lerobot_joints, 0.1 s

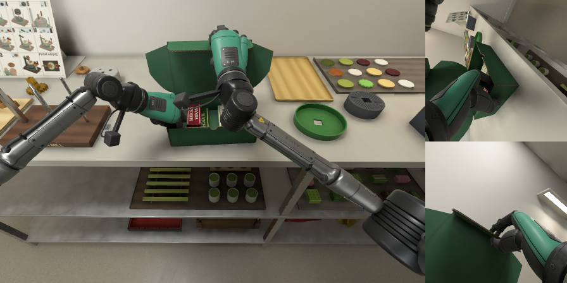R joints 49 22 -54 104 -44 -52 76, 640 -11 1080, 91 8 -40, 40 3 92, 8, tips 16 39 124, 26 61 128, 7 62 127, -10 43 56, -22 42 51. L joints 49 41 -43 98 71 -62 -63, 565 118 893, 47 3 -88, 0 100 3, 4, tips 13 -36 124, 23 -56 124, 5 -54 125, -10 -43 56, -22 -41 51. Torso joints 252. Base. Head 0 41. Camera 134 0 1303, 67 0 -74, 0 -100 0
{"right_j1.pos": 48.5, "right_j2.pos": 21.9, "right_j3.pos": -53.7, "right_j4.pos": 103.5, "right_j5.pos": -44.2, "right_j6.pos": -52.4, "right_j7.pos": 75.9, "right_grip.pos": 8, "right_thumb_x.pos": 15.6, "right_thumb_y.pos": 39.2, "right_thumb_z.pos": 123.9, "right_index_x.pos": 26.2, "right_index_y.pos": 61.5, "right_index_z.pos": 127.9, "right_middle_x.pos": 6.9, "right_middle_y.pos": 62.4, "right_middle_z.pos": 127.3, "right_ring_x.pos": -10.1, "right_ring_y.pos": 43.1, "right_ring_z.pos": 55.9, "right_little_x.pos": -21.8, "right_little_y.pos": 41.6, "right_little_z.pos": 50.6, "left_j1.pos": 49.3, "left_j2.pos": 41.1, "left_j3.pos": -43.4, "left_j4.pos": 98.0, "left_j5.pos": 71.4, "left_j6.pos": -62.2, "left_j7.pos": -63.4, "left_grip.pos": 4, "left_thumb_x.pos": 13.3, "left_thumb_y.pos": -36.3, "left_thumb_z.pos": 123.7, "left_index_x.pos": 23.4, "left_index_y.pos": -55.7, "left_index_z.pos": 124.3, "left_middle_x.pos": 4.7, "left_middle_y.pos": -54.3, "left_middle_z.pos": 125.0, "left_ring_x.pos": -9.9, "left_ring_y.pos": -43.1, "left_ring_z.pos": 56.1, "left_little_x.pos": -21.7, "left_little_y.pos": -41.3, "left_little_z.pos": 50.8, "t1.pos": 252.0, "forward.pos": 0.0, "left.pos": 0.0, "turn_left.pos": 0.0, "pan.pos": 0.0, "tilt.pos": 41.4}

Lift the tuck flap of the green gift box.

{"right_j1.pos": 46.7, "right_j2.pos": 24.1, "right_j3.pos": -54.8, "right_j4.pos": 109.8, "right_j5.pos": -43.8, "right_j6.pos": -56.0, "right_j7.pos": 74.5, "right_grip.pos": 20, "right_thumb_x.pos": 15.6, "right_thumb_y.pos": 30.2, "right_thumb_z.pos": 123.9, "right_index_x.pos": 25.2, "right_index_y.pos": 69.5, "right_index_z.pos": 125.9, "right_middle_x.pos": 6.9, "right_middle_y.pos": 68.4, "right_middle_z.pos": 126.4, "right_ring_x.pos": -10.1, "right_ring_y.pos": 41.1, "right_ring_z.pos": 58.9, "right_little_x.pos": -21.8, "right_little_y.pos": 40.6, "right_little_z.pos": 53.6, "left_j1.pos": 49.2, "left_j2.pos": 41.1, "left_j3.pos": -43.4, "left_j4.pos": 97.9, "left_j5.pos": 71.4, "left_j6.pos": -62.1, "left_j7.pos": -63.5, "left_grip.pos": 0, "left_thumb_x.pos": 15.9, "left_thumb_y.pos": -63.3, "left_thumb_z.pos": 111.6, "left_index_x.pos": 21.1, "left_index_y.pos": -44.8, "left_index_z.pos": 119.9, "left_middle_x.pos": 5.0, "left_middle_y.pos": -37.1, "left_middle_z.pos": 114.9, "left_ring_x.pos": -10.0, "left_ring_y.pos": -43.4, "left_ring_z.pos": 56.0, "left_little_x.pos": -21.3, "left_little_y.pos": -41.3, "left_little_z.pos": 50.8, "t1.pos": 252.5, "forward.pos": 0.1, "left.pos": 0.1, "turn_left.pos": 0.0, "pan.pos": 0.0, "tilt.pos": 41.4}
